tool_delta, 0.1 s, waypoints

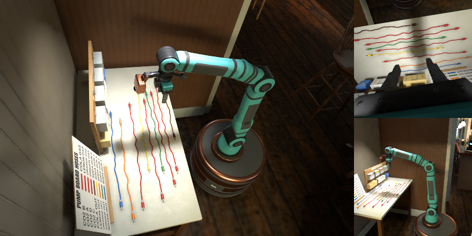R 31 846 742, -3 100 -1, 31 0 -95, 62. Camera 1229, 10 81 58, 99 -12 0

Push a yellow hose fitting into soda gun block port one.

R505412553499470496466
